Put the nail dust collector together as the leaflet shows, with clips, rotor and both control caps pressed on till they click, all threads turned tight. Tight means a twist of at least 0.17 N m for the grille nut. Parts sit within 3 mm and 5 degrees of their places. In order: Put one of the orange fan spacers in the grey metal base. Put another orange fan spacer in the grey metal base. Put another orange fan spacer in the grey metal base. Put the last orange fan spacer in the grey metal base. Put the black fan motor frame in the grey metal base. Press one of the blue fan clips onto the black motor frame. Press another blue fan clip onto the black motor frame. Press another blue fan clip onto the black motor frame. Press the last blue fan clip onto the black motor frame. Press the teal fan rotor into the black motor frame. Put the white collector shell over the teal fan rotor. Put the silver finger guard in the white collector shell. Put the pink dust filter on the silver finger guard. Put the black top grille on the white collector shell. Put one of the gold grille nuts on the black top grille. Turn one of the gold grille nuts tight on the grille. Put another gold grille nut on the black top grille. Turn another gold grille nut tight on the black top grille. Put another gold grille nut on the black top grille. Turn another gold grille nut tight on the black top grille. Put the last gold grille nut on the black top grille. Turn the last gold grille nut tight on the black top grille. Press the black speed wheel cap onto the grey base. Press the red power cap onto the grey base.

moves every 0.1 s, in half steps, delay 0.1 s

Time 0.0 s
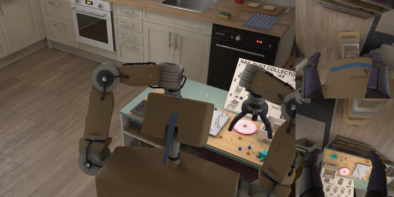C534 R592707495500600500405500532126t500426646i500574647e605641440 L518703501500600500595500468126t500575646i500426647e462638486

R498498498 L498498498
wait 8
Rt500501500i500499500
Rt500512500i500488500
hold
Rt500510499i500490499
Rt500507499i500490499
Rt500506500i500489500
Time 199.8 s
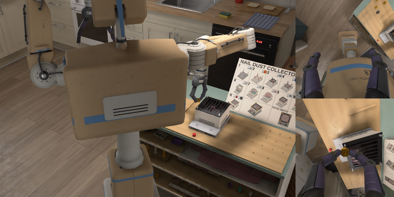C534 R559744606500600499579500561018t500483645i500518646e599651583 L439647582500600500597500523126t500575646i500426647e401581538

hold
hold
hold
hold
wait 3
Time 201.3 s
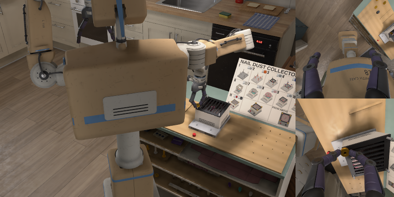C534 R559753606500600500579500561018t500483645i500518646e597653585 L440647582500600500597500523126t500575646i500426647e401581538

R498504498
hold
hold
R498498498500548502500
R498498498500598502500
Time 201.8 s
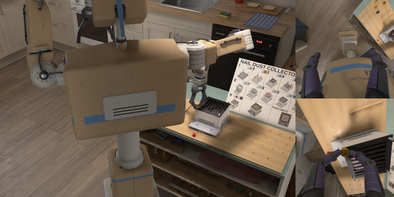C534 R559754606500600500579500561018t500483645i500518646e597654585 L440647582500600500597500523126t500575646i500426647e400581538

R498498498500612500500
R498498498500614498500
R498498498500616498500e496498506
R498498498500616500500
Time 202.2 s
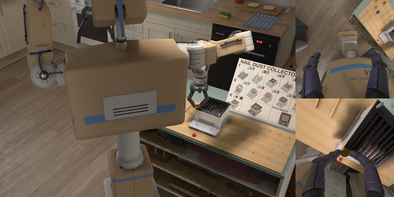C534 R559754606500600500599500485018t500483645i500518646e598655584 L440647582500600500597500523126t500575646i500426647e401581538

R498498498500614500500
R500498498500614500500
R500498498500618500500
R498498496500616500500
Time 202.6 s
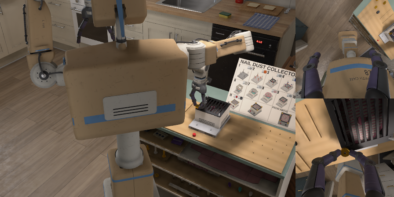C534 R559754607500600500551500414018t500483645i500518646e598656584 L440647582500600500597500523126t500575646i500426647e401581538

R498498496500616500500
R500498496500618500500
R500498496500616498500e498498504
R498498496498616498500
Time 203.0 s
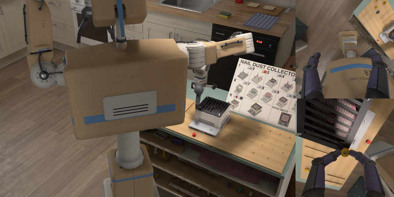C534 R559754607499600500466500406018t500483645i500518646e598657583 L440647582500600500597500523126t500575646i500426647e401581538

R498498496500614500500
R498498496500616500500
R498498496500618500500
R498498496500616500500
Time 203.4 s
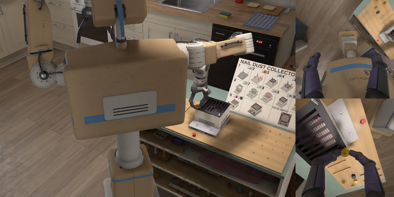C534 R559754606500600500406500466018t500483646i500518646e598657583 L440647582500600500597500523126t500575646i500426647e401581538

R498498496500616500500
R498498496500616500500e498500502
R496498496500616500500
R496498496500616500500
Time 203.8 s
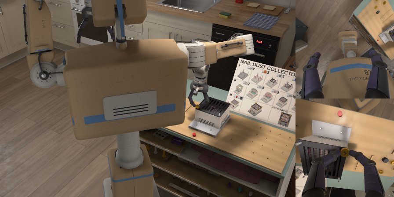C534 R559754606500600500414500551018t500483646i500518646e598658583 L440647582500600500597500523126t500575646i500426647e400581538

R496498496500614500500
R496496496500614500500
R496496498500614500500e500498502
R496498498500606500500
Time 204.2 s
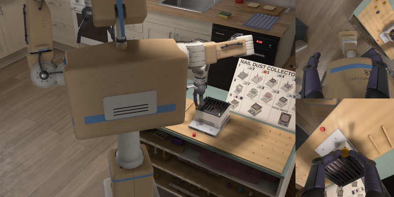C534 R559754606500600500486500599018t500483646i500518646e598659582 L440647582500600500597500523126t500575646i500426647e400581538

R496498498500568500500
R498498498500522500500
hold
hold
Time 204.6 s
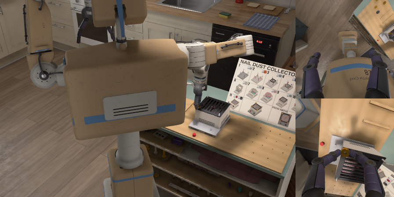C534 R559754606500600499536501593018t500483645i500518646e598659583 L440647582500600500597500523126t500575646i500426647e401581538

Rt500505498i500490497
Rt500502499i500496499
Rt500499500i500501500
Rt500497500i500503500
Rt500496500i500505500
R498496496
Rt500497500i500502500
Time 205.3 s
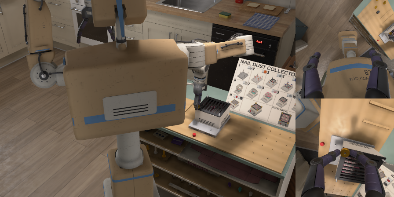C534 R559755606500600500536501593024t500480646i500521646e598659583 L439647582500600500597500523126t500575646i500426647e401581538

Ri500501500
R498496498500492500500t500498500
R498496498500452500500
R498496498502410500500
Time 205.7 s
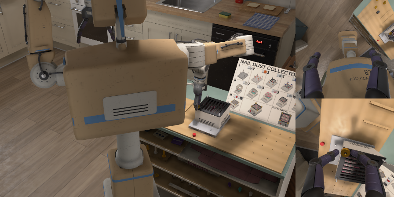C534 R559754606500600499534501594029t500477646i500523646e598659583 L440647582500600500597500523126t500575646i500426647e401581538

R498496498502392500500
R500496498500388500500
R500496498500388500500e496492506
R498496498500388500500
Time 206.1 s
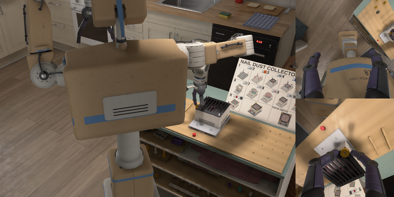C534 R559754606500600500460500592030t500476646i500523646e598659582 L440647582500600500597500523126t500575646i500426647e401581538

R498496496500390500500
R498498496500388500500
R500496498500386500500
R500496498500390500500
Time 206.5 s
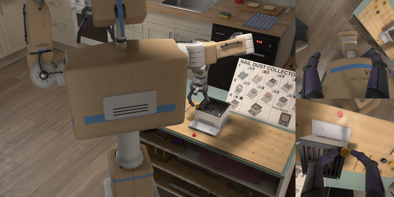C534 R559754606500600500404500529030t500476646i500523646e598657583 L439647582500600500597500523126t500575646i500426647e400581538

R498496498500388500500
R498498496500386500500e496496506
R498496498502388500500
R498496498502388500500
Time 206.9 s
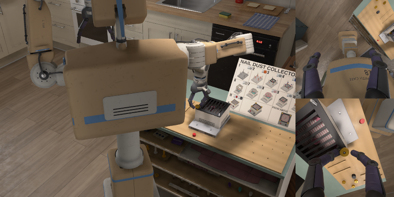C534 R559754606500600499415499448030t500476646i500523646e598657583 L440647582500600500597500523126t500575646i500426647e400581538

R500496496500388500500
R500496496500388500500
R498496498500386500500e498490506
R498498498500386500500
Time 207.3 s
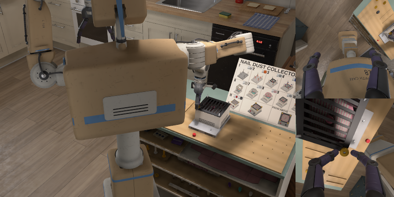C534 R559754606500600500484499401030t500476646i500523646e598657583 L440647582500600500597500523126t500575646i500426647e401581538

R498496498502388500500
R498496498502390500500
R500496498500388500500
R500498498500390500500
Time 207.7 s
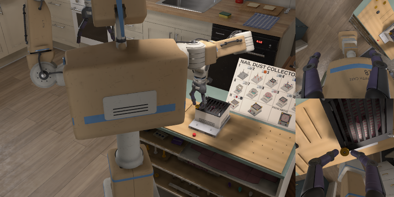C534 R559754606500600500565500424030t500476646i500523646e598655584 L439647582500600500597500523126t500575646i500426647e400581538

R498498498500390500500
R498496498500390500500e498496504
R498496498500386502500t500504499i500494498
R498498498500394502500t500504500i500495500
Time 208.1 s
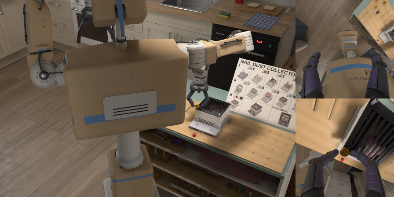C534 R559754606500600500600500498030t500476646i500523646e598655584 L440647582500600500597500523126t500575646i500426647e401581538

R500500496500436500500
R500498496500478500500t500503501i500497501
Rt500504500i500496500
Rt500504500i500495500
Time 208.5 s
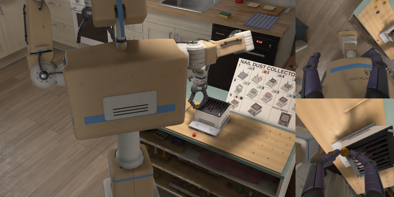C534 R559754606500600499588501547022t500480646i500519647e598655584 L440647582500600500597500523126t500575646i500426647e401581538

Rt500503499i500495498
Rt500508496i500486494
Rt500514494i500479490
R498498498502508500500t500515494i500479491
R498496496502548498500i500479491
R498496496500590498500e496496506
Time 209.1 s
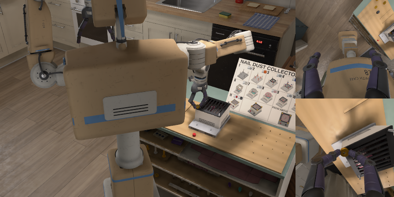C534 R559754606499600500590501544017t500482645i500516646e598655584 L440647582500600500597500523126t500575646i500426647e401581538

R498496498500610500500
R498496498500614500500
R498496498500614500500
R498496498500614500500
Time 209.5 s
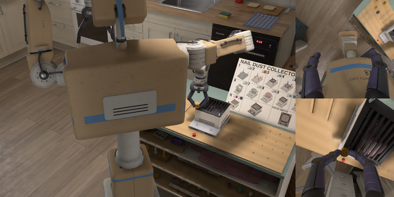C534 R559754606500600500596500471017t500482645i500516646e598655584 L440647582500600500597500523126t500575646i500426647e400581538

R498496498500612500500
R498496498500612498500
R498496498500614498500e498498504
R498496498500612500500
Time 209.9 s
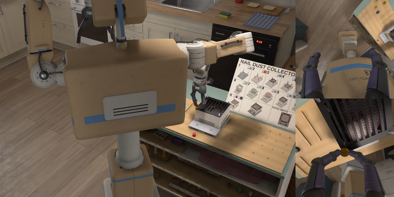C534 R559754606500600500540500408017t500482645i500516646e598656583 L440647582500600500597500523126t500575646i500426647e400581538

R498496498500612500500
R498496498500612500500
R498496498500612500500
R498496498500614498500
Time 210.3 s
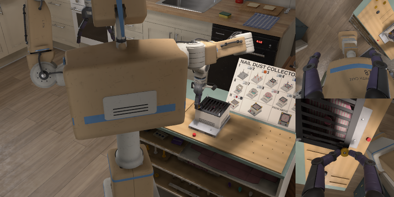C534 R559754606500600500457500410017t500483645i500517646e598657583 L440647582500600500597500523126t500575646i500426647e400581538

R498496498500614498500
R498496496500612500500e502496500
R500496496500614500500
R498496498500614500500
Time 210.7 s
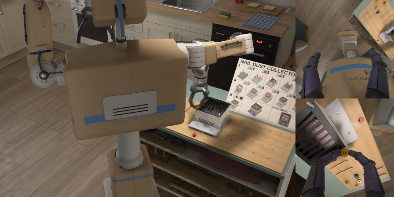C534 R559754606500600500404500473017t500482645i500516646e598657583 L440647582500600500597500523126t500575646i500426647e400581538

R498496498500614500500
R498496496500614500500
R498496496500614500500
R498496496500614500500
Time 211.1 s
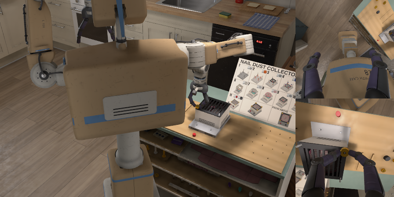C534 R559754606500600500417500556017t500482645i500516646e598658583 L440647582500600500597500523126t500575646i500426647e401581538

R498494496500612500500e498498502
R498496496500614500500
R498496498500612500500
R498494496500606500500
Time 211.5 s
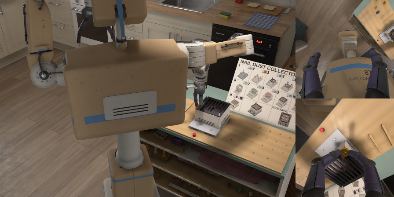C534 R559755606500600500489500599017t500483645i500517646e598658583 L440647582500600500597500523126t500575646i500426647e400581538

R498496496500562500500
R498496498500522500500
hold
hold
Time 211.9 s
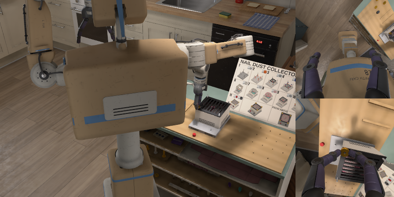C534 R559755606500600499538501592017t500483645i500517646e598659582 L440647582500600500597500523126t500575646i500426647e400581538

Rt500507497i500489496
Rt500499500i500499500
Rt500498500i500502500
Rt500496500i500504500
R498496496i500504500
hold
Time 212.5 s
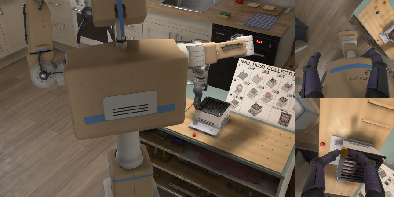C534 R559754606500600499538501592023t500480646i500519646e598659582 L439647582500600500597500523126t500575646i500426647e400581538

Rt500498500i500503500
hold
R498496498500476500500
R498496498500430500500
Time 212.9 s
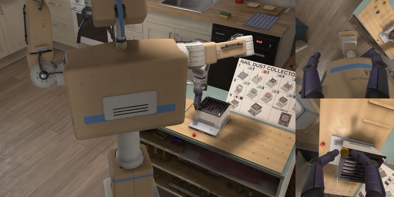C534 R559754606500600499536501593029t500477646i500523646e598659582 L440647582500600500597500523126t500575646i500426647e401581538

R498494498502398500500e498492504
R498496498502390500500
R500496496500388500500
R500498496500388500500
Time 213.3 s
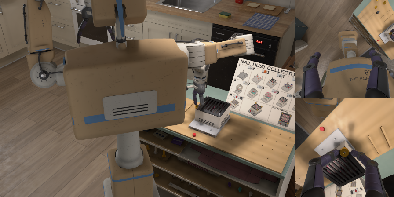C534 R559754607500600500463500593030t500476646i500523646e598658582 L439647582500600500597500523126t500575646i500426647e400581538

R498496498500388500500
R498496498500388500500
R498496498500390500500
R498498496500390500500e498492506
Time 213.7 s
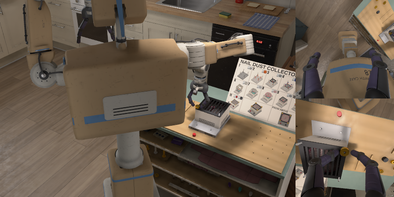C534 R559754607500600500406500534030t500476646i500523646e598658582 L440647582500600500597500523126t500575646i500426647e400581538

R498498496500386500500
R498496498502388500500
R500496498502390500500
R500496498500388500500
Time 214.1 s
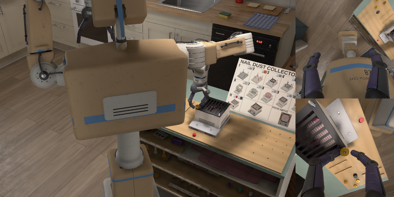C534 R559754606500600500413500451030t500476646i500523646e598657583 L439647582500600500597500523126t500575646i500426647e401581538

R498498496500388500500
R498498498500388500500
R498496498500388500500e498490506
R498496498502388500500
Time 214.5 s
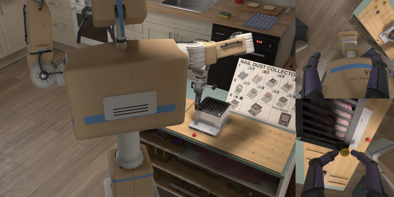C534 R559754606500600499479499402030t500476646i500523646e598657583 L440647582500600500597500523126t500575646i500426647e401581538

R498496498502388500500
R500498496500388500500
R498496496500390500500
R498496498500390500500
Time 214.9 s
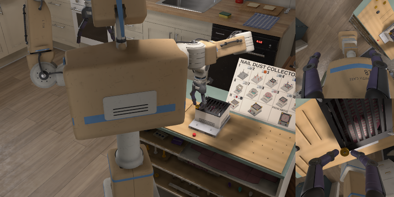C534 R559754606500600499560500420030t500476646i500523646e598656584 L440647582500600500597500523126t500575646i500426647e401581538

R498496498502388500500
R498498498502388500500e498494504
R500498496500388500500t500501500i500497499
R498498498500390500500t500506498i500489497
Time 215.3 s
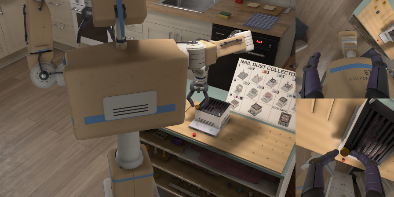C534 R559754607500600500600500493030t500476646i500523646e598655584 L440647582500600500597500523126t500575646i500426647e401581538

R498498498500416500500t500504500i500496500
R498498498500460500500t500503501i500497501
Rt500497501i500502501
Rt500503499i500493498
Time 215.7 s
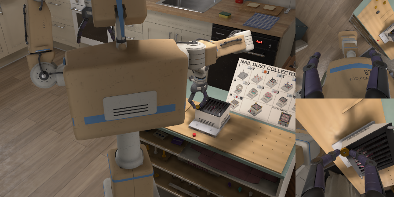C534 R559754606500600500591500541022t500480646i500519646e597655584 L440647582500600500597500523126t500575646i500426647e401581538

Rt500509496i500485494
Rt500514495i500479491
R498496496
Rt500513496i500480492
R498496496500526500500
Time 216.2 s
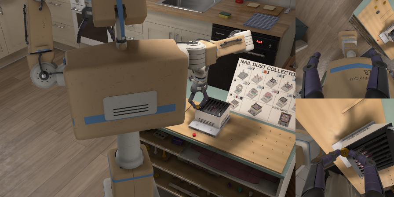C534 R559755606500600500591500541017t500482645i500517645e597655584 L440647582500600500597500523126t500575646i500426647e401581538

R498496496500570500500
R498496496500600500500t500512495i500479491
R500496496500612500500e500498500
R498496498500610500500
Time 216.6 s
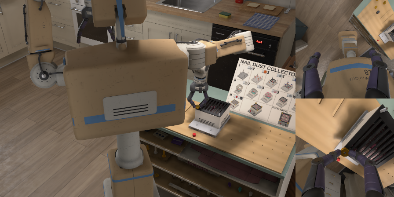C534 R559754606500600500600500496017t500483645i500517646e598656584 L440647582500600500597500523126t500575646i500426647e401581538

R498496498500612498500
R498496496500614498500
R498496496500610500500
R498496498500612500500
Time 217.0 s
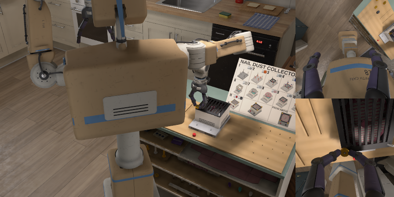C534 R559754606500600500563500423017t500482645i500517646e598656584 L440647582500600500597500523126t500575646i500426647e400581538

R498496498500614500500
R498496498500610500500e498500502
R498496498500610500500
R498496498500612498500
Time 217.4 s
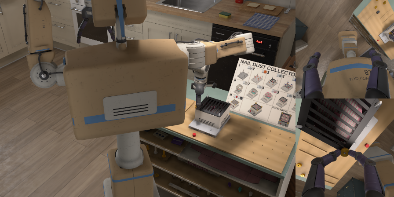C534 R559755606500600500483500401017t500482645i500517646e598657583 L440647582500600500597500523126t500575646i500426647e400581538

R498496498500614498500
R498496498500612500500
R498496498500614500500e502496500
R498496498500610500500
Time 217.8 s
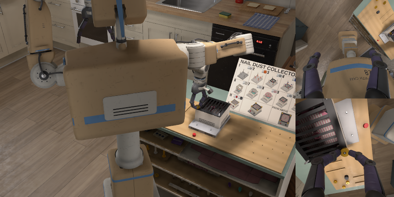C534 R559755606500600500414500449017t500483645i500517646e598658583 L439647582500600500597500523126t500575646i500426647e401581538

R498496498500610500500
R498496498500610500500
R498496498500610500500
R498496498500612500500
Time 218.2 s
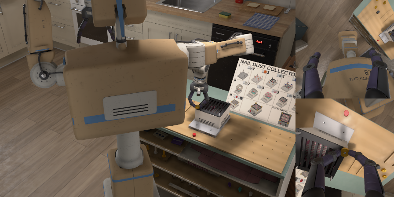C534 R559755606500600500405500530017t500482645i500517646e598658583 L440647582500600500597500523126t500575646i500426647e400581538

R500496498500614500500
R500496496500614500500e500498500
R498496496500612500500
R498494496500612500500
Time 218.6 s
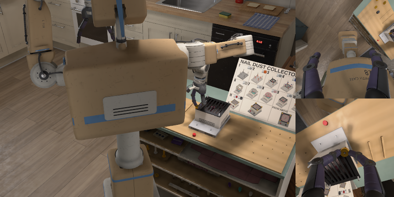C534 R559755606500600500460500592017t500482645i500516646e598658583 L439647582500600500597500523126t500575646i500426647e400581538

R500496496500610500500
R498496496500586500500
R498494496500540498500
hold
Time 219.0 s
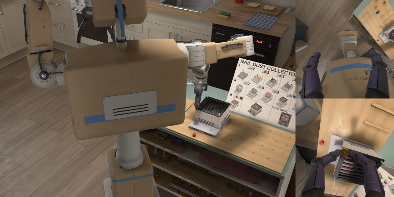C534 R559755606499600500535500594017t500482645i500517646e599659582 L440647582500600500597500523126t500575646i500426647e400581538

R498496496500500500500
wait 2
Rt500507498i500490497
Rt500499500i500499500
Rt500498500i500502500
Rt500496500i500503500
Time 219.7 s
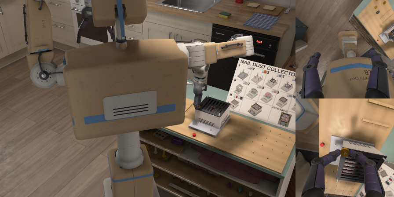C534 R559755606500600500540500592019t500482645i500518646e598659582 L440647582500600500597500523126t500575646i500426647e400581538

Ri500502499
hold
hold
Rt500499500i500502500
R498496498500476500500i500502501
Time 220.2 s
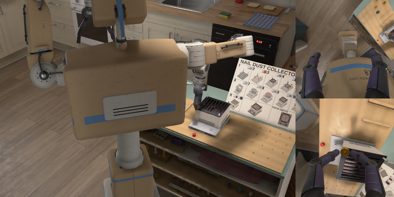C534 R559754606500600499540501592026t500478645i500521646e598659582 L440647582500600500597500523126t500575646i500426647e401581538

R498494498500430500500t500498501i500502501
R498494498502398500500e498492504
R498496498502390500500i500501500
R500496498500388500500
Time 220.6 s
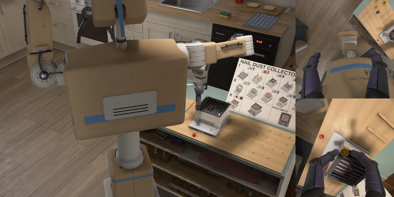C534 R559754606500600500495500600030t500476646i500523646e598658582 L440647582500600500597500523126t500575646i500426647e401581538

R500498496500390500500
R498498498500390500500
R498496498500388500500
R498496498500390500500
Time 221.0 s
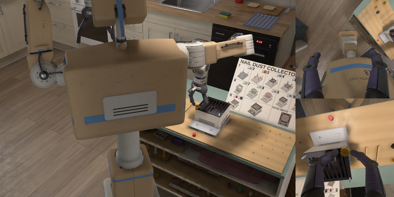C534 R559754606500600500422500562031t500476646i500523646e598658582 L440647582500600500597500523126t500575646i500426647e400581538

R498496496500388500500e496494506
R498498496500390500500
R498496498500388500500
R498496498500388500500
